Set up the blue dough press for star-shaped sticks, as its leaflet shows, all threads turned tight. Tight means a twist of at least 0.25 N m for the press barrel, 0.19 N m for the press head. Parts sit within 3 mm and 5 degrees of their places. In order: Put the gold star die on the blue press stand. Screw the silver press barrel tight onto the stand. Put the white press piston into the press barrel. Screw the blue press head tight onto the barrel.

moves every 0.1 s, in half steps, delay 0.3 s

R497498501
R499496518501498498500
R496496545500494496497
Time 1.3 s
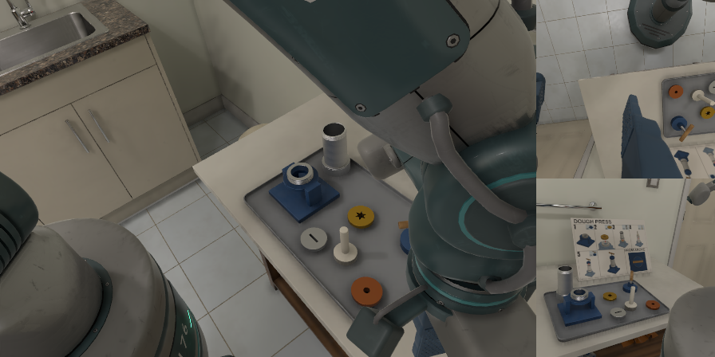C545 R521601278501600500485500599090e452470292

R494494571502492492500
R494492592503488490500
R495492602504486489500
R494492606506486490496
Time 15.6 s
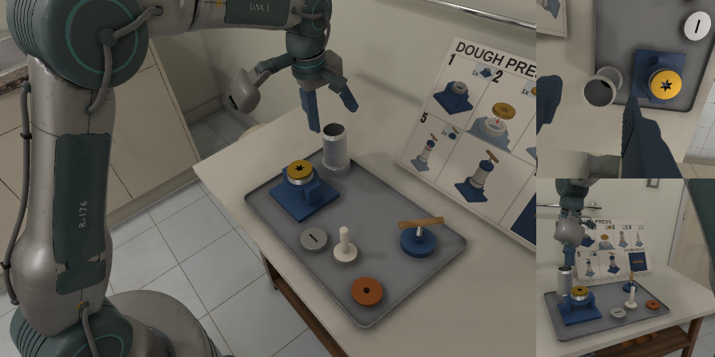C545 R506633411501600503411503454076e444535343

hold
hold
R501516503
R501536505
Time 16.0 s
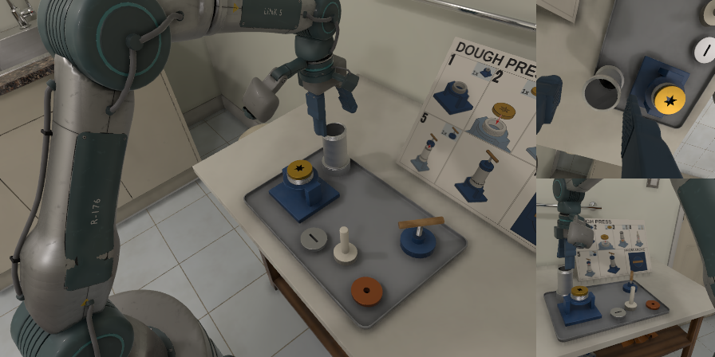C545 R508637411500600500420500440076e447538346

R501548505
R499548502
R500540500
R502532501
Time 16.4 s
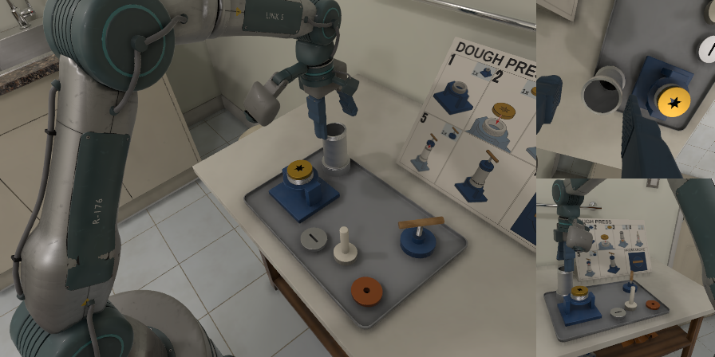C545 R508641412500600500420500440076e449540347

R502518501
hold
R499498497
hold
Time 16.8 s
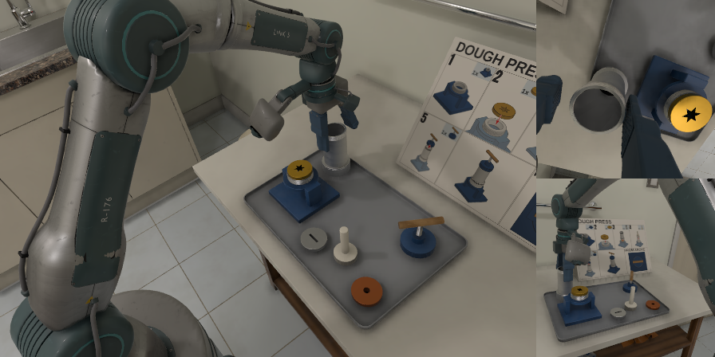C545 R509650413500600500420500440076e451543350

R499498497502500501460
R498496499502500501460
R498496499500500500460
R498496499500500500460
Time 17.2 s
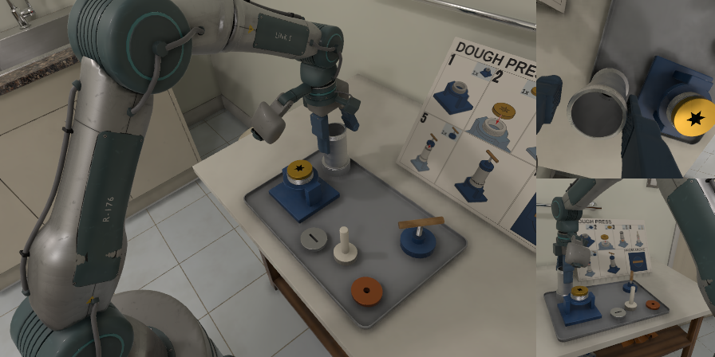C545 R509652413500600500420500440076e451543350

R499498497500500500490
R499498497500500500490
R499498497500500500490
hold
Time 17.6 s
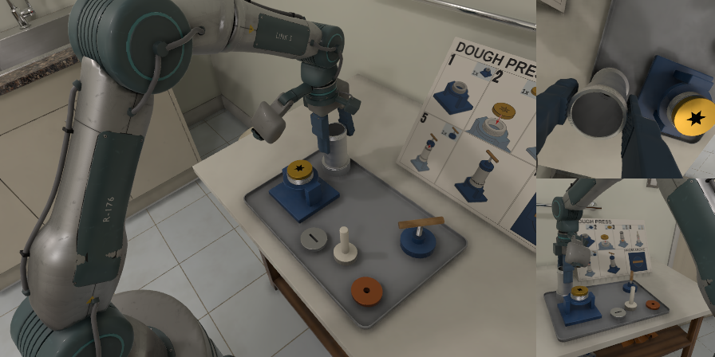C545 R509651413500600500420500440060e451543350

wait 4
R498468499
R498436496500498500500
R492406490501490498500
R485396482501476498500
R470402465500446500500
